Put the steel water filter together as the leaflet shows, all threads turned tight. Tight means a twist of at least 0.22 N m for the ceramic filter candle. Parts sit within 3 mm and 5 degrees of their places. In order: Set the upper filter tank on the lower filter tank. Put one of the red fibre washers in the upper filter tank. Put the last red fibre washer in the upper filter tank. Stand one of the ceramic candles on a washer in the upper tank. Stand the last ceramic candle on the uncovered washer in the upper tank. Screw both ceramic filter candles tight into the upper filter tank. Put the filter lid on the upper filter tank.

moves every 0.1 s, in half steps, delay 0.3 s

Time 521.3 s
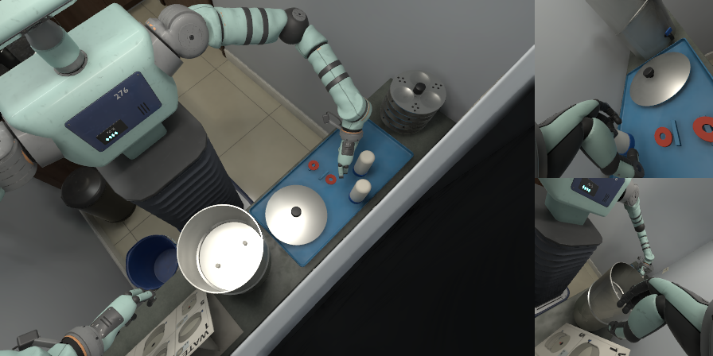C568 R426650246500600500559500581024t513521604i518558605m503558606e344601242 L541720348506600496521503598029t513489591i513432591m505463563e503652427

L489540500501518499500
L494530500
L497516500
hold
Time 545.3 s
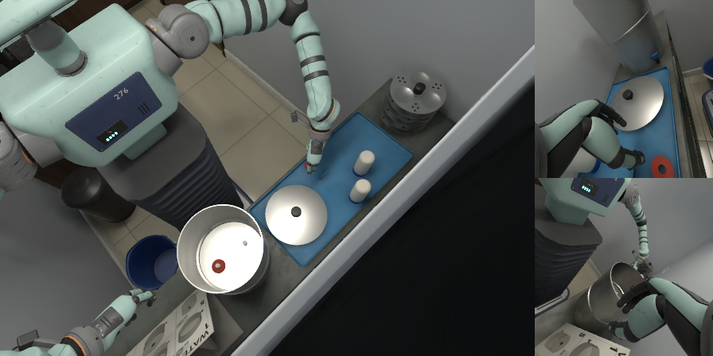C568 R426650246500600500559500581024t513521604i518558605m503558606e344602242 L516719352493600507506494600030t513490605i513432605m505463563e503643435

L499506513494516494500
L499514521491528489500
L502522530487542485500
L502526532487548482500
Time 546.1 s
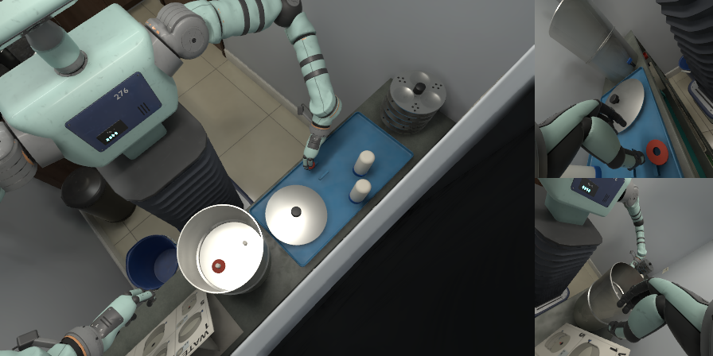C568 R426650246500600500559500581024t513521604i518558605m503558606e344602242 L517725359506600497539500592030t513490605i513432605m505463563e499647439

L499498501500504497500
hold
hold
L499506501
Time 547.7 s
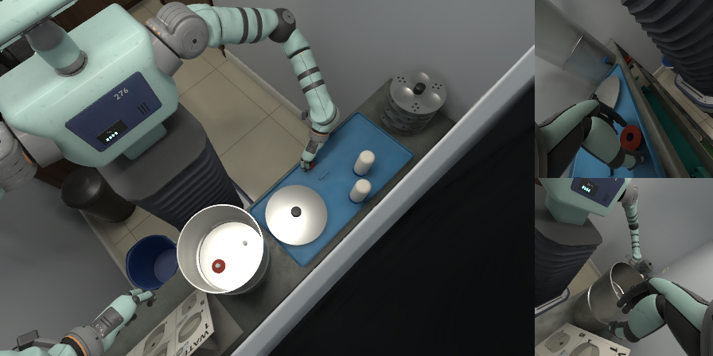C568 R426650246500600500559500581024t513521604i518558605m503558606e344602242 L518739361512599493552500586030t513490605i513432605m505463563e495659437

Li500505500
Lt500495500i500505500
Lt500496500i500505500
Lt500496500i500505500
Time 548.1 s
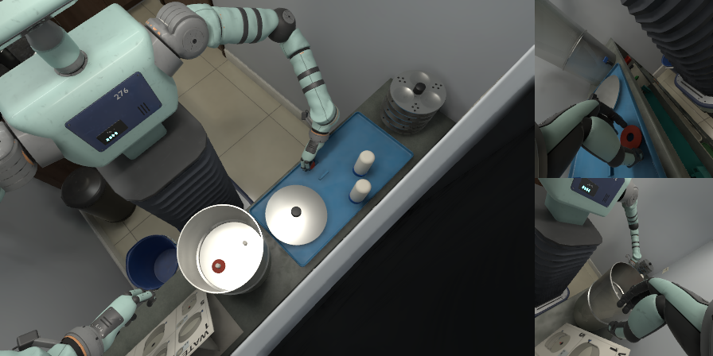C568 R426650246500600500559500581024t513521604i518558605m503558606e344602242 L518739361512599493552500586024t513486605i513435605m505463563e495659437

Lt500498499i500503499
Lt500494499i500506499m500500498
L499498501t500492498i500507498m500500497
Li501507499
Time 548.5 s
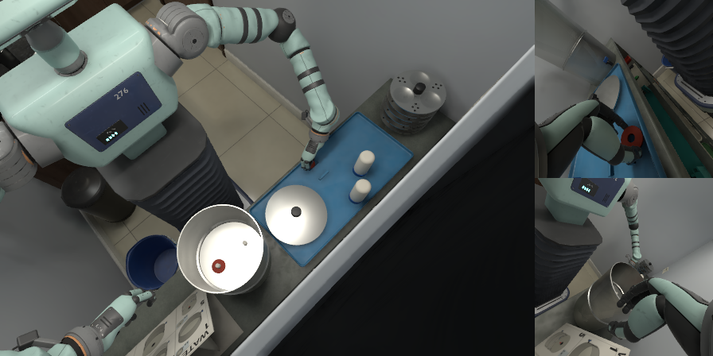C568 R426650246500600500559500581024t513521604i518558605m503558606e344602242 L518739361512599493552500586020t513483605i513439606m505463563e495659437

Lt500493499i501507499m500500497
Lm500500497
hold
Lt501492499m500500497
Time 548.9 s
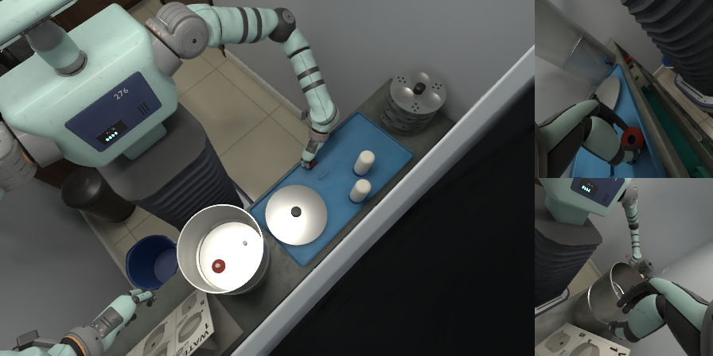C568 R426650246500600500559500581024t513521604i518558605m503558606e344602242 L518739361512599493552500586015t513481604i513442605m505463560e495659437

hold
L499496501
L499494501m500500498
L497482500t500494499m500500498
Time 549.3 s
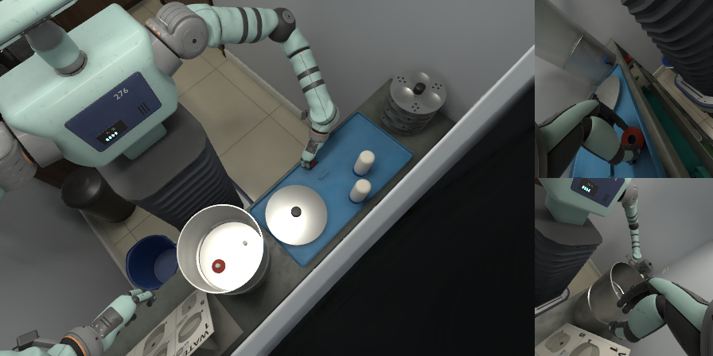C568 R426650246500600500559500581024t513521604i518558605m503558606e344602242 L518739361512599493552500586015t513480604i513442605m505463556e495659437

L496464499500498500500t500497499i500503499m500499499
L494444492500494500500m500500501
L487428482500488503500m500500502
L478420468501480504500i500502500
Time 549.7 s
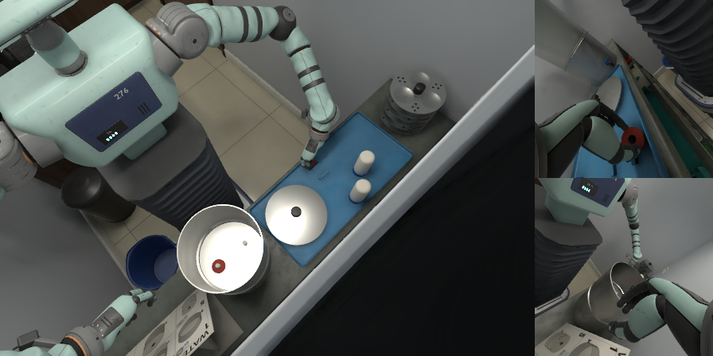C568 R426650246500600500559500581024t513521604i518558605m503558606e344602242 L518737361512599493551500586015t513480605i513442605m505463554e495658437

L471418455501470504500
L465420447500464506500t501494499i501504499
L461420443502462507500i501506499
L459420441502460507500t501493499i501507499m500500499
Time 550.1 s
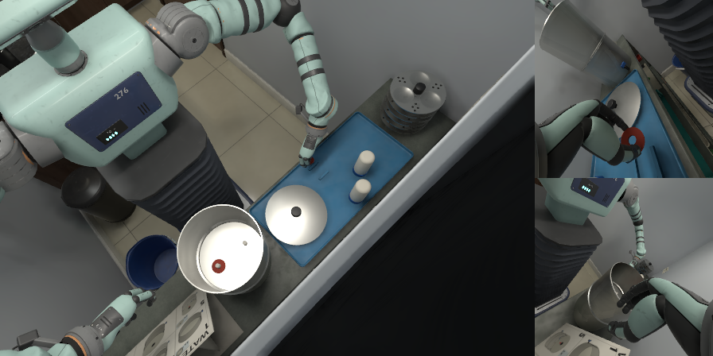C568 R426650246500600500559500581024t513521604i518558605m503558606e344602242 L515721356511599496541499591016t513481604i513442605m505463556e498648440

L459420441503458506500t501492499m500500498
L461420440503458506500
L461422440503460506500t501491498i501508498m500499498
L459422441503460506500t501491498
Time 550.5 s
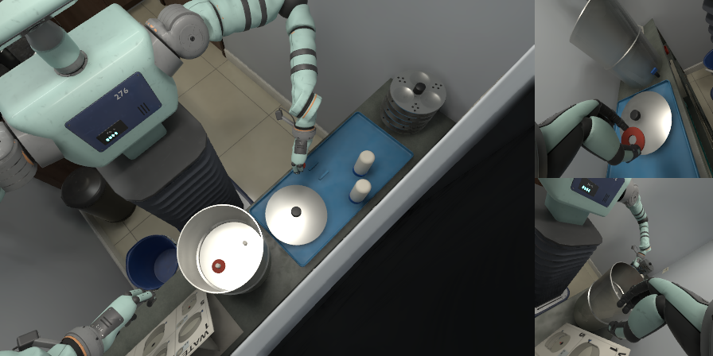C568 R426650246500600500559500581024t513521604i518558605m503558606e344602242 L505702342508600501509499600015t513481604i513442605m505463555e504638435

L458422440504458504500
L459420438506458503500
L461420440504460501500
L459422441504460501500
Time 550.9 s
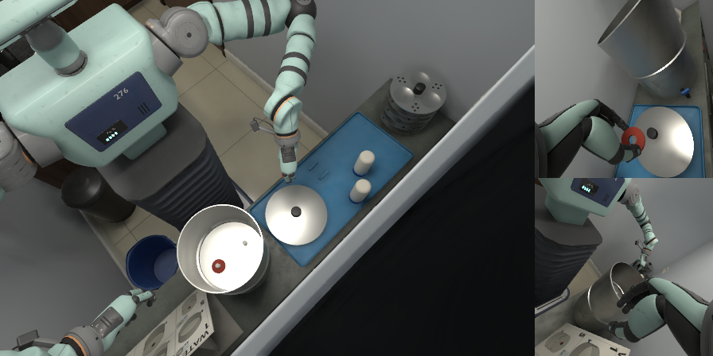C568 R426650246500600500559500581024t513521604i518558605m503558606e344602242 L498687330504600505482496598015t513480605i513443605m505462553e508640426

L459422441506458500500
L459430438506458500500
L455442434506460500500
L451458427507460498500
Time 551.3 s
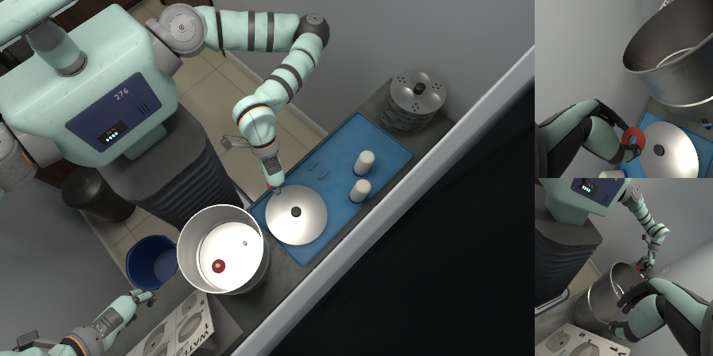C568 R426650246500600500559500581024t513521604i518558605m503558606e344602242 L489671317501600509453492588015t513480605i513443605m505462553e514636402

L446474420507460498500
L448490422506462497500e446452381
L454506430504466499500e445474402
L464528448503474500500e454498427
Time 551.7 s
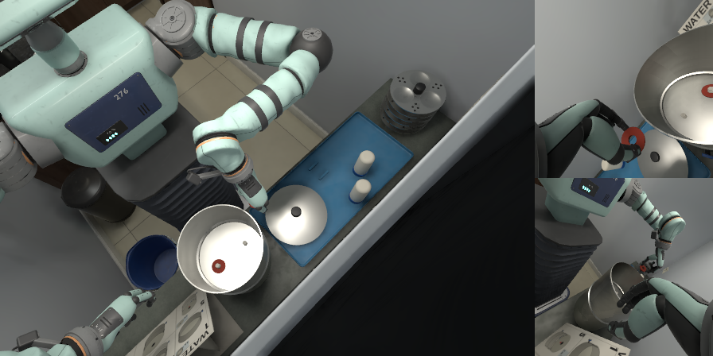C568 R426650246500600500559500581024t513521604i518558605m503558606e344602242 L479661301498599515429488569015t513480605i513443605m505462553e512620373

L477546466501484499500e467526448
L490568485500490500500e484550473
L497576497e494560489
L500574503e497560497
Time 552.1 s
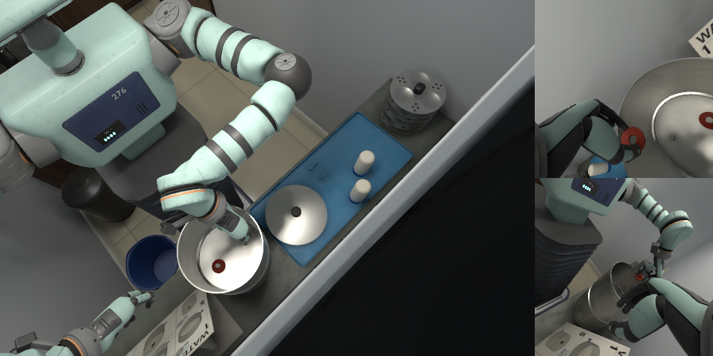C568 R426650246500600500559500581024t513521604i518558605m503558606e344601242 L470664287495598519415486551015t513480605i513443605m505462553e500612351

L500574506e499566501
L500552503t502493499i500504500e496544499
L499536504499500499500t502495499i500503500m500501501e497530500
L499518504m500501502
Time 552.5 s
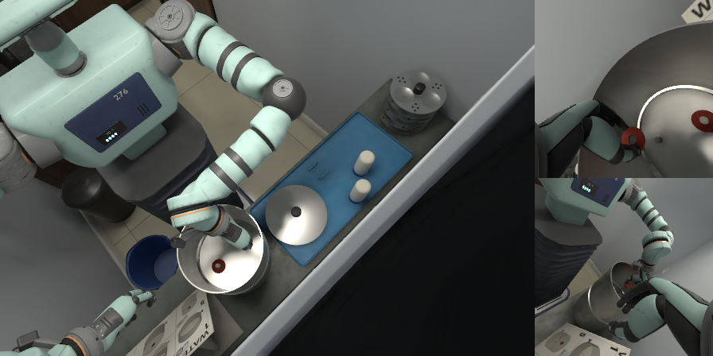C568 R426650246500600500559500581024t513521604i518558605m503558606e344602242 L469681286495598519413486548015t513480605i513443605m505462553e498624347

L500504503m500501503
Lt500495499
hold
hold
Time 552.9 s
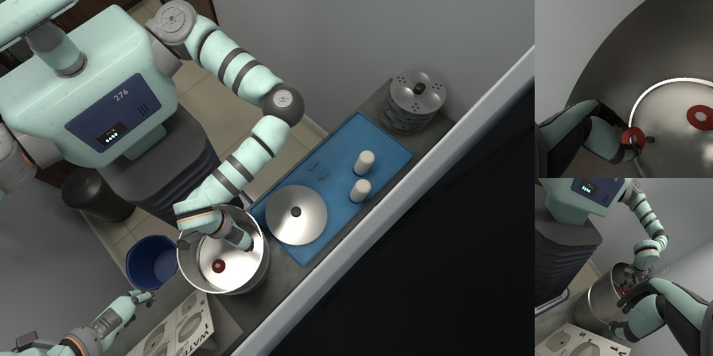C568 R426650246500600500559500581024t513521604i518558605m503558606e344602242 L469688286495598519413487548015t514480605i513442606m505463554e497631347

hold
hold
L500496506
hold
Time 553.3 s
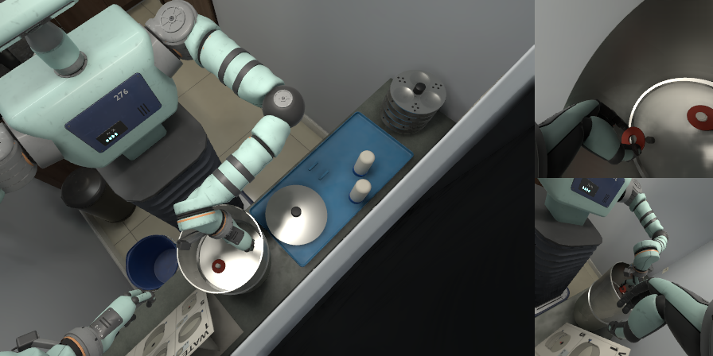C568 R426650246500600500559500581024t513521604i518558605m503558606e344602242 L469689286495598519413487548015t514480605i513442606m505463556e497631347

L501498504
hold
hold
L499502501
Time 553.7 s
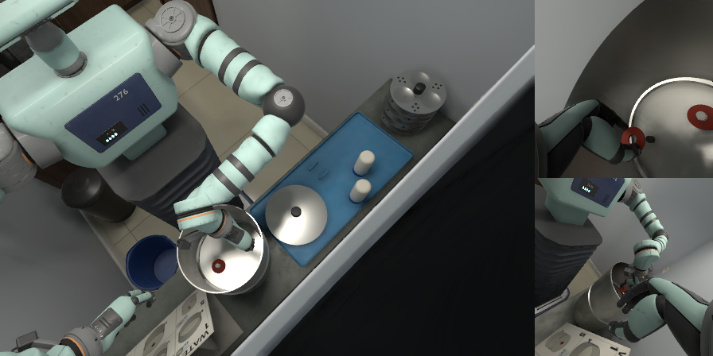C568 R426650246500600500559500581024t513521604i518558605m503558606e344602242 L469688286495598519413487548015t514480605i513442606m505463556e498631348

L497512500
L496524501
L497532503
L499534501
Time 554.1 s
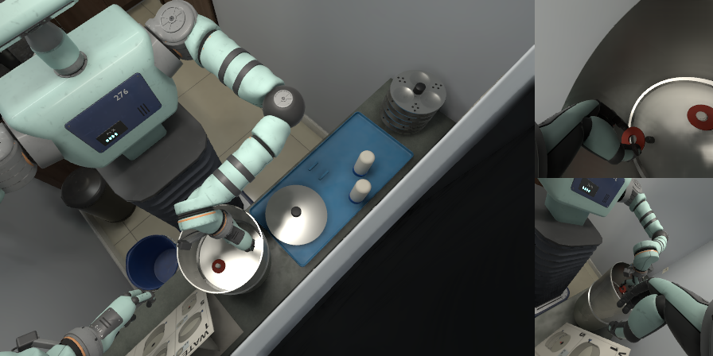C568 R426650246500600500559500581024t513521604i518558605m503558606e344602242 L469689286495598518413487548015t514480605i513442606m505463556e497632347

L499532501
L497522503
L500512503
L500506503
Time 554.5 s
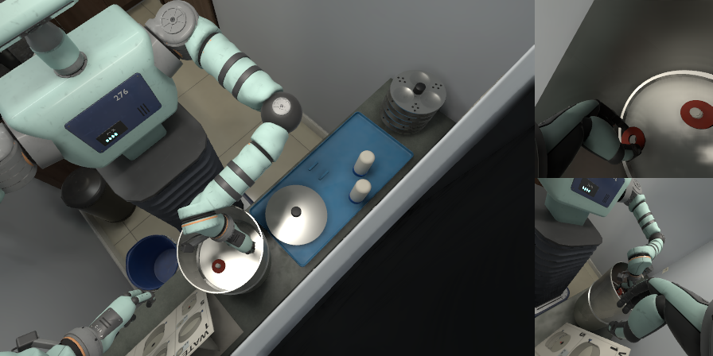C568 R426650246500600500559500581024t513521604i518558605m503558606e344602242 L469697285495598519413486548015t514480605i513442606m505463556e496636347

L499504504
Lt500496499i501506498m500500501
hold
hold
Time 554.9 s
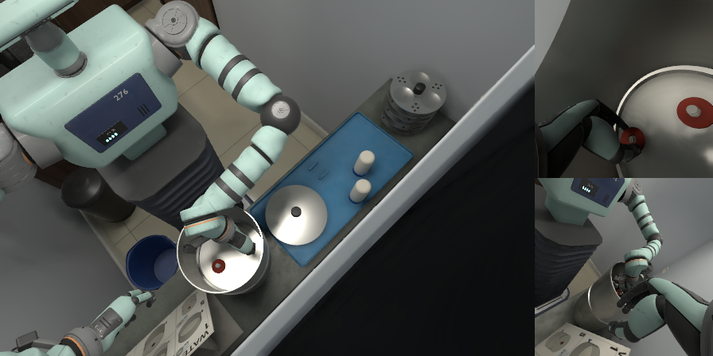C568 R426650246500600500559500581024t513521604i518558605m503558606e344602242 L469700285495598519413487548015t513480604i513441606m505463556e495639347

Lt500494499i500506499
Lt500493499i500507499m500500499
L500496506t501492499i501508499m500500498
Lt501492498i501509498
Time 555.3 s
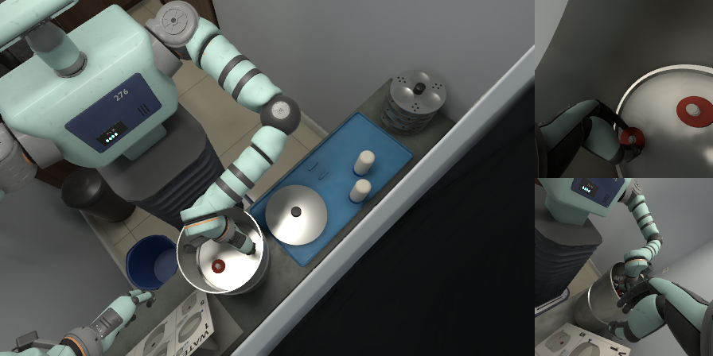C568 R426650246500600500559500581024t513521604i518558605m503558606e344602242 L469700285495598518413487548015t513480604i513442605m505463557e495639347

L500496506m500500498
Lm500500498
hold
Lt500494499i501506499m500499499
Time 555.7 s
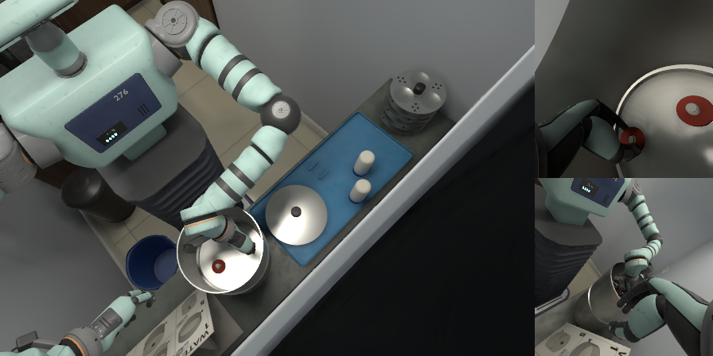C568 R426650246500600500559500581024t513521604i518558605m503558606e344602242 L469700285495598518413487548014t513480605i513442605m505463555e496639347

Lt500496499i501504499m500500501
Lm500500502
L500498503m500500503
Lm500500502
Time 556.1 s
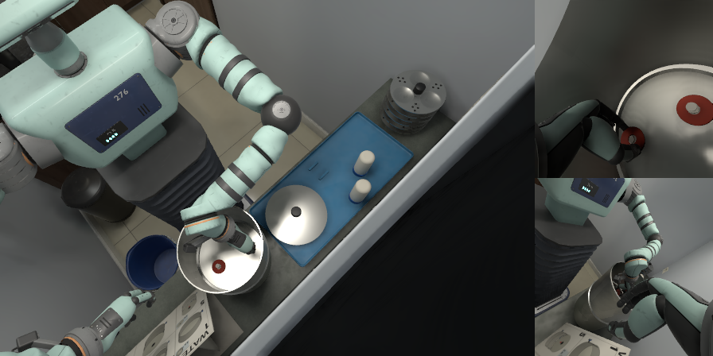C568 R426650246500600500559500581024t513521604i518558605m503558606e344602242 L469700286495598518413487548015t513480604i513442605m505463553e496639347

hold
L501496504
hold
L499496504
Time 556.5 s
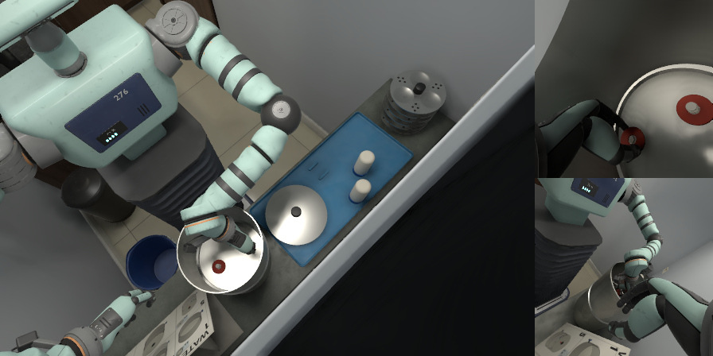C568 R426650246500600500559500581024t513521604i518558605m503558606e344602242 L469700286495598518413487548015t513480604i513442605m505463556e496639347

L499498504
L500500503
hold
hold
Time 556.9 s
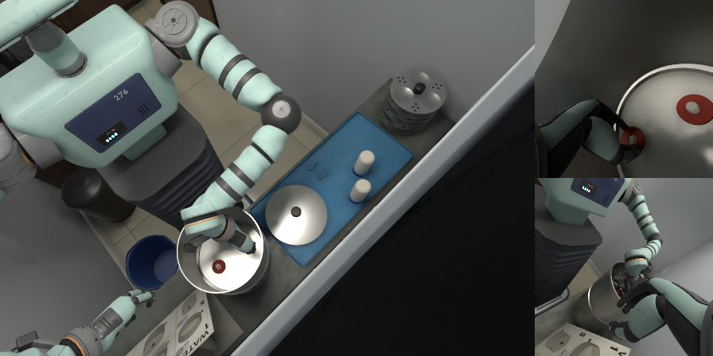C568 R426650246500600500559500581024t513521604i518558605m503558606e344602242 L469700286495598518413487548015t513480604i513442605m505463556e496639348

hold
L500504503
L500508503
L499506504
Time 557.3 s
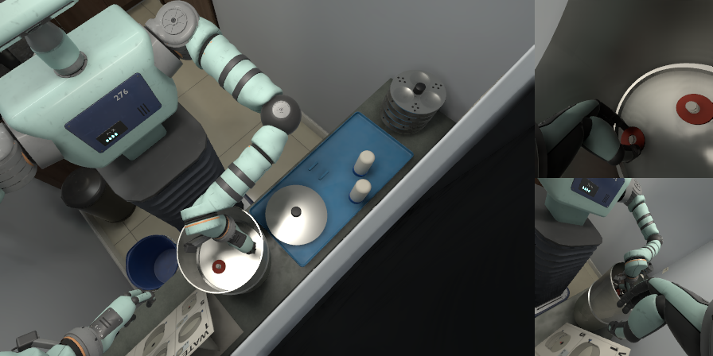C568 R426650246500600500559500581024t513521604i518558605m503558606e344602242 L469700286495598518413487548015t513480604i513442605m505463556e496639348

hold
hold
hold
Lt501498500i500502500
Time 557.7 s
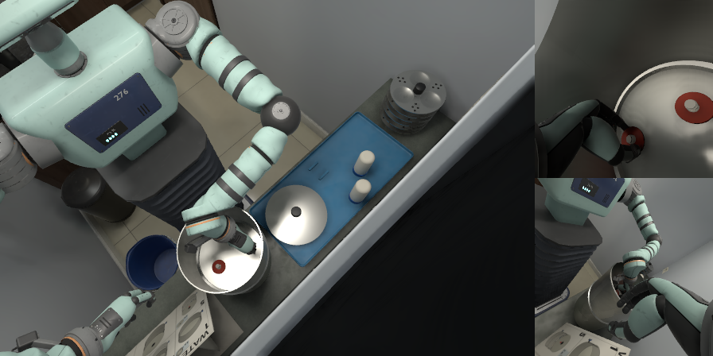C568 R426650246500600500559500581024t513521604i518558605m503558606e344602242 L469702286495598518413487548015t513480604i513442605m505463556e495640348

Lt500501500i500501500
Li500499500
Lt500502500i500498500
Lt500503500i500497500
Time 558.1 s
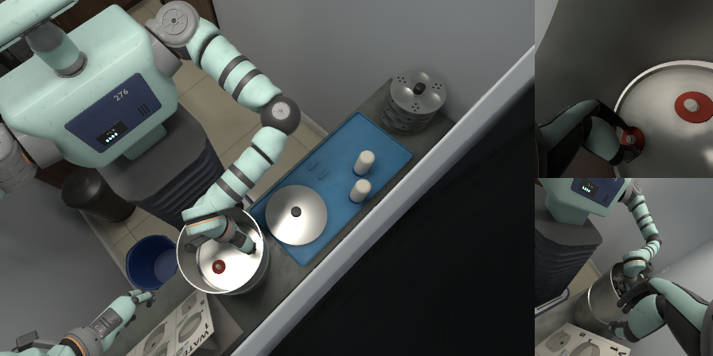C568 R426650246500600500559500581024t513521604i518558605m503558606e344602242 L469702286495598518413487548016t513480604i513442605m505463556e495640348

Lt500504500i500497500
Lt500506500i500494500m500500502
Lm500500504
Lt500504500i500496500m500500505
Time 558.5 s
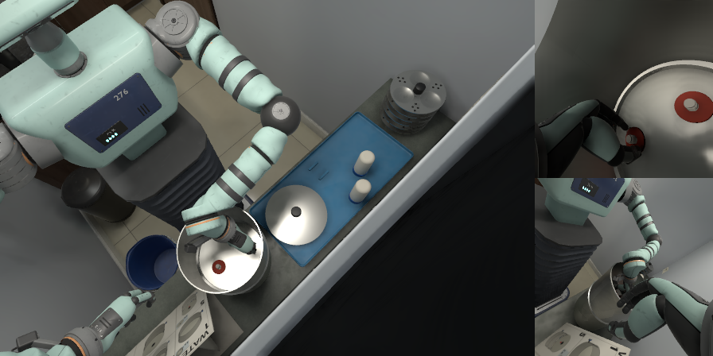C568 R426650246500600500559500581024t513521604i518558605m503558606e344602242 L469702286495598518413487548019t513483604i513439605m505463556e495640348

hold
hold
Lm500500501
L500492503
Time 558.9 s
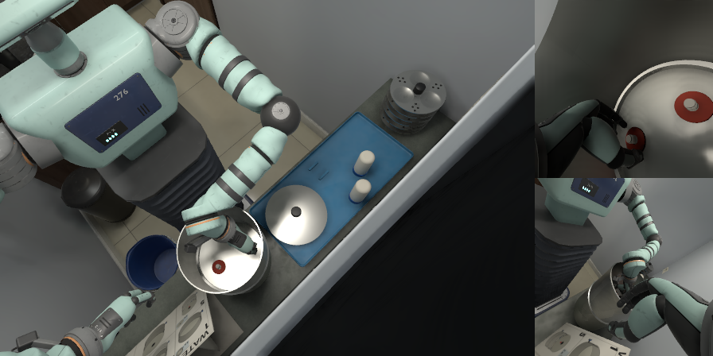C568 R426650246500600500559500581024t513521604i518558605m503558606e344602242 L469702286495598518413487548027t513488604i513434605m505463561e495640348

L500482503
L500466503
L499446501
L499428501
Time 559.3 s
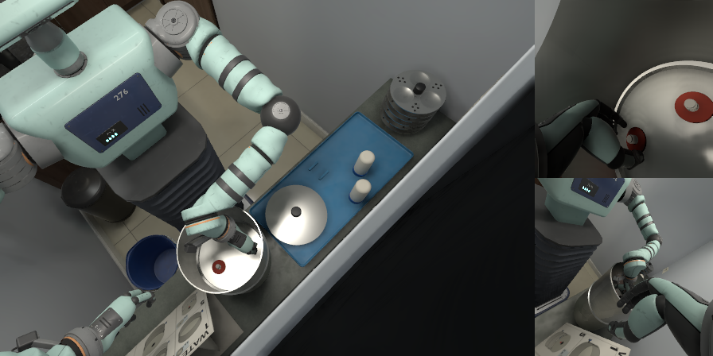C568 R426650246500600500559500581024t513521604i518558605m503558606e344602242 L469701286495598519413487548027t513488604i513434605m505463562e496640348

L500416503e507448498
L500410503e506444500
L500408503e504438501
L500414503e501438501
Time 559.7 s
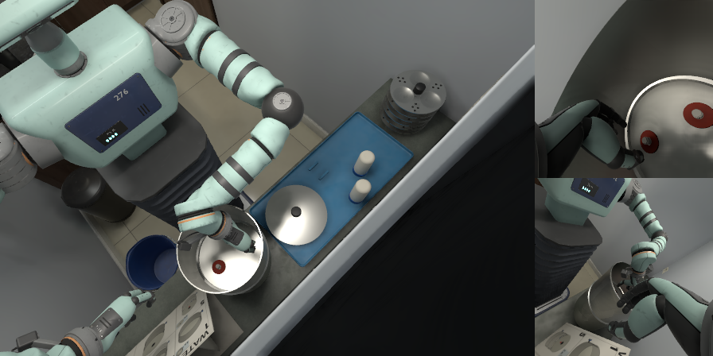C568 R426650246500600500559500581024t513521604i518558605m503558606e344602242 L468689286495598518413487548027t513488604i513434605m505463562e497632347

L500422503e500444503
L500440503e497462500
L500458503
L500476503
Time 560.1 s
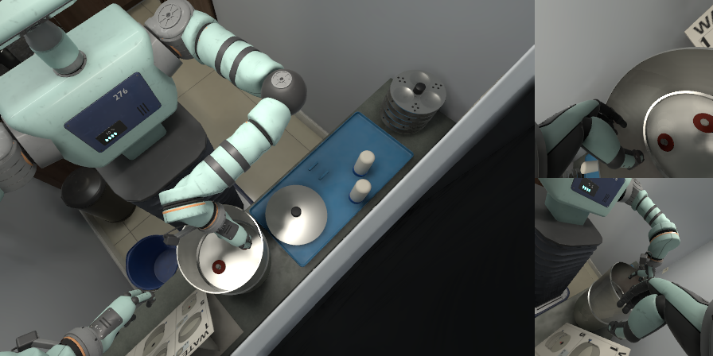C568 R426650246500600500559500581024t513521604i518558605m503558606e344601242 L469670286495598518413487548027t513488604i513434605m505463562e498619347

L500490503
hold
hold
Lt500501500i500498500m500500501
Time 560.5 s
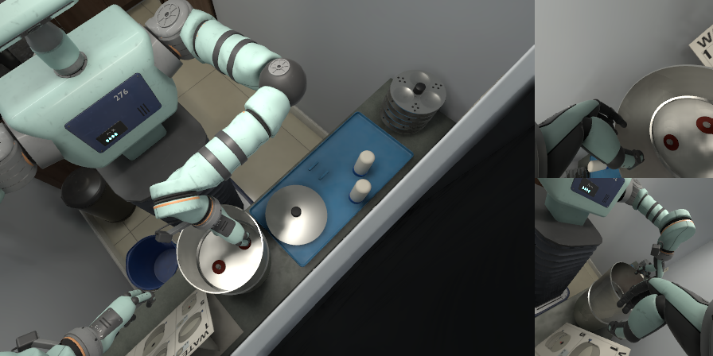C568 R426650246500600500559500581024t513521604i518558605m503558606e344602242 L469663286495598518413487548027t513488604i513434605m505463562e497612348

Lt500505501i501493501m499500510
Lt500513501i502487501m499492527
Lt500518500i504482500m498468540
Lt500517498i504484498m499450532
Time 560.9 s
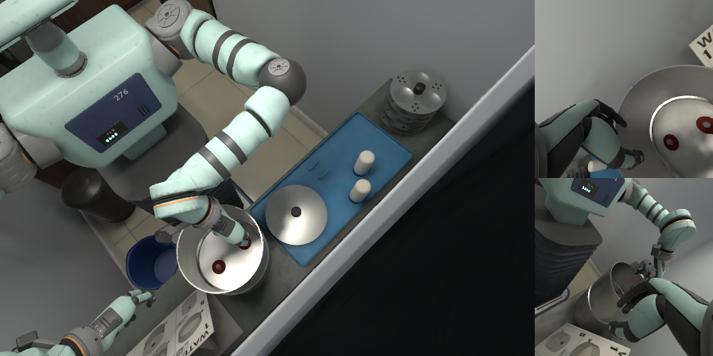C568 R426650246500600500559500581024t513521604i518558605m503558606e344602242 L469663286495598519413487548028t513489604i513433605m505463563e497612347

Li502490498m499454517
Li501496499m500476503
Lm500490500
hold
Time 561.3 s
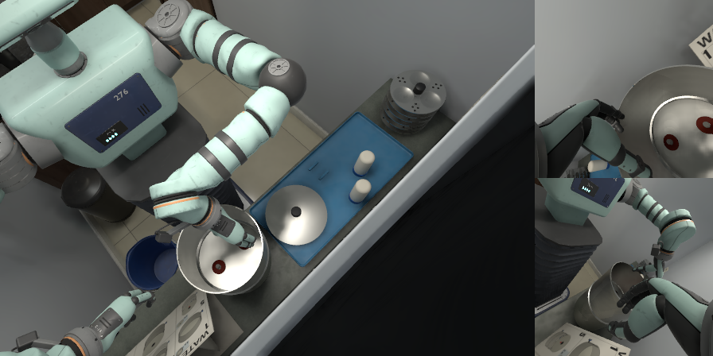C568 R426650246500600500559500581024t513521604i518558605m503558606e344602242 L469663286495598519413487548074t512507604i517413605m504428605e497612347

hold
L503486506t500491501i500505501m500506499
L507478510499502501500i500511501m500511499
L523474522499504501500t500492501i500512501m500511500
